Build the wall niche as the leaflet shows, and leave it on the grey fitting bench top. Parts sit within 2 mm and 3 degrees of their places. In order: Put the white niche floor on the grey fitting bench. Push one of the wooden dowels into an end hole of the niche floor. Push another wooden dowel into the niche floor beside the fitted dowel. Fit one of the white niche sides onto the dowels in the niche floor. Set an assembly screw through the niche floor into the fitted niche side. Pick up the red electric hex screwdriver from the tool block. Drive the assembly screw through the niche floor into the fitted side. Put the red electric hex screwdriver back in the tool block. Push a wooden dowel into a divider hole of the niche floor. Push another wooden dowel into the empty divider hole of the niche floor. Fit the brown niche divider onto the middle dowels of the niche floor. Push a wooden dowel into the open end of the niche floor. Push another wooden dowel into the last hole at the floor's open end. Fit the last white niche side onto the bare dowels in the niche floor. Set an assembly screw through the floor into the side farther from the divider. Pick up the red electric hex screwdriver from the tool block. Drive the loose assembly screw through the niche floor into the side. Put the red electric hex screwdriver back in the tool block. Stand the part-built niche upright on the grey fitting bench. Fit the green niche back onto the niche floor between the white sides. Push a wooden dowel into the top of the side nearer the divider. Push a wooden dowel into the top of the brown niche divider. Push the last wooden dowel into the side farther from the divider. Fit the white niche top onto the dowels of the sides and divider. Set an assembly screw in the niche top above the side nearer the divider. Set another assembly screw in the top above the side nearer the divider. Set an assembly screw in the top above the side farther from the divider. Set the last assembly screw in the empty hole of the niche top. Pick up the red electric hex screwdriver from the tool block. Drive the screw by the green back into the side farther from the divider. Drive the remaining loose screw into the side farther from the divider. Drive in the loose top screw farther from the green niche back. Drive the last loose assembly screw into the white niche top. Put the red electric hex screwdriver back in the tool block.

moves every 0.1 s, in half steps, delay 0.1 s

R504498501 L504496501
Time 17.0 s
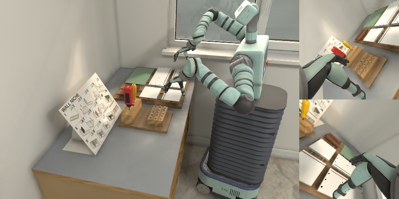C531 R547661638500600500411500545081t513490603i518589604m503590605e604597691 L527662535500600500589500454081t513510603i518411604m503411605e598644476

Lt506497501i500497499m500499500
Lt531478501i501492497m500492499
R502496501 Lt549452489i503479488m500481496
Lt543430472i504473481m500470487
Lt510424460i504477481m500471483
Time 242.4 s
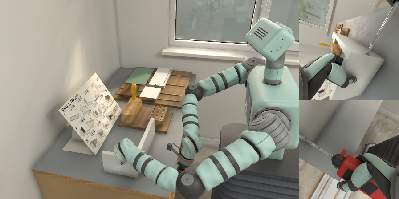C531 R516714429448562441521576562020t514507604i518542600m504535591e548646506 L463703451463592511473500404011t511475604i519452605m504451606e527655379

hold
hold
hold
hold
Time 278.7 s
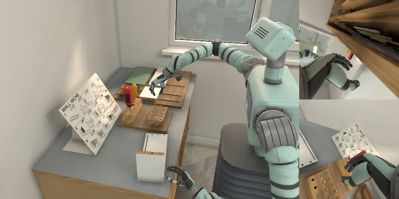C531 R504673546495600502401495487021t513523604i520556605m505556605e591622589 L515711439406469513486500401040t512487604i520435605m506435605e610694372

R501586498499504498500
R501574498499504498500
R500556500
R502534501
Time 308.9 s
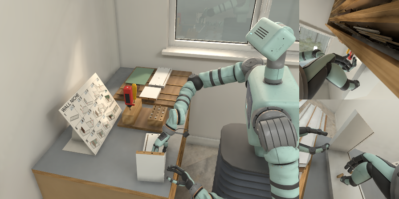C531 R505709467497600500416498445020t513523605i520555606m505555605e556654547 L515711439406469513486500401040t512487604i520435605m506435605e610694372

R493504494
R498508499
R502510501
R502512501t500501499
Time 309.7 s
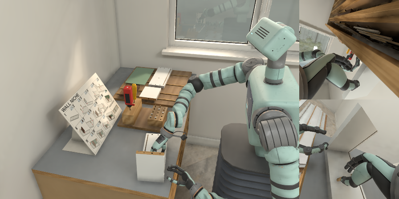C531 R503712466498600500416498445021t512522604i520555606m505555605e555655544 L515711439406469513486500401040t512487604i520435605m506435605e610694372

R499518502t500502501
hold
R499516502t501501501
Rt501501501
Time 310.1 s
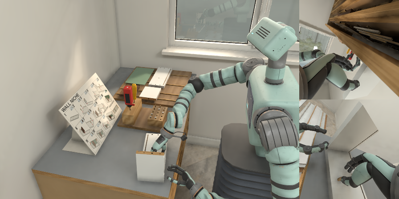C531 R503713466498600500416498445020t512523604i520555606m505555605e556655544 L515711439406469513486500401040t512487604i520435605m506435605e610694373

hold
R498514501t502501501
R499498502
R499480502t502501501
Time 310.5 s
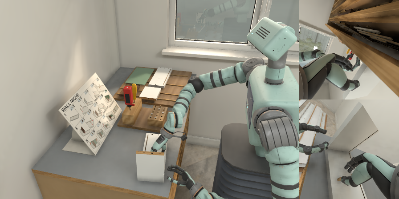C531 R503712466498600500416498445019t512523604i520555606m505555605e555655544 L515711439406469513486500401040t512487604i520435605m506435605e610694373

R500468500
R504466499t500499500
R506476500
Rt499499499
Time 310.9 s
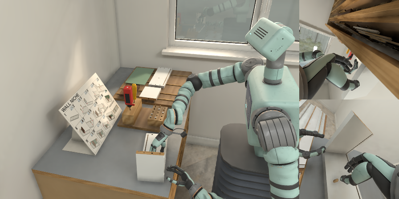C531 R503707465497600500416498445019t514524605i520555606m505555605e555653545 L514711439406469513486500401040t512487604i520435605m506435605e610694372

R501496502
hold
hold
hold
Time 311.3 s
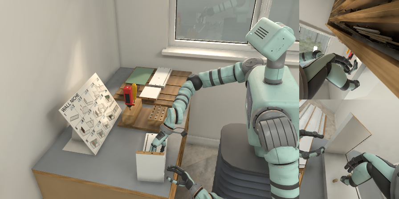C531 R503707466497600500416498445020t513523604i520555606m505555605e555652545 L515711439406469513486500401040t512487604i520435605m506435605e610694372

R497482512499496504500t500494500i500506499m500506500 L513484499t500494501i500505500m500505500
R490464524496494507500t500489500i500511499m500512500e501474527 L524472496t500490501
R482450537495490511500t500487500i500513500m500513500 L533462492t500495500i500505500m500505500
R476438545495488513500 L537452491t500495500i500505500m500506500
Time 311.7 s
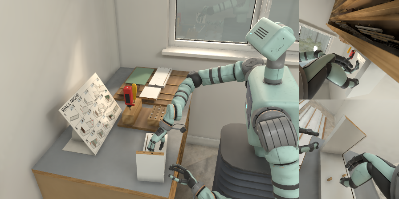C531 R501702469494600498418494443034t513516604i520563605m505563605e555650548 L518707438406470513486500401030t513481605i520439605m506439605e612693371

R472430551492486514500 L537452493t500497500i500505500
R471424554492486516500i500502500m500502500 L533458492t500498500i499500500m500501500
R471424554492486516500 L526468494t501493499i499502500m500503499
R469426554492486516500 L518478496t500499499i500501500m500502499
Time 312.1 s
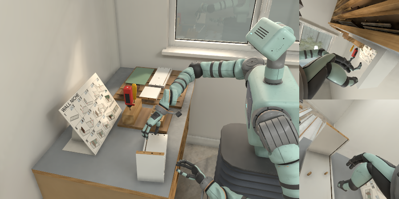C531 R494686480483598491426481435048t513509604i520569605m505569605e558641560 L525698436406470513486500401022t513478605i520443605m506443606e620688367

R469426556492486516500 L509488498t500495499i500503500m500504499
R469426556492484516500 Lt499502500i500501500m500500501
R469424554493484517500 Lm500499501
R469426554493486517500
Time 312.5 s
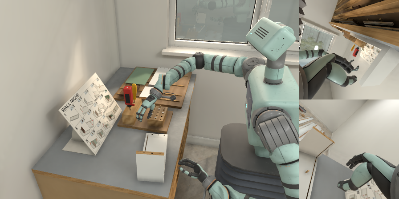C531 R486670492472594482438468429048t513509604i520570605m505570605e563631568 L527696436406470513486500401017t513475604i520445605m506445605e622687366

R469426554491486518500
R469426554491484518500
R469426556493484517500
R469428554492486516500
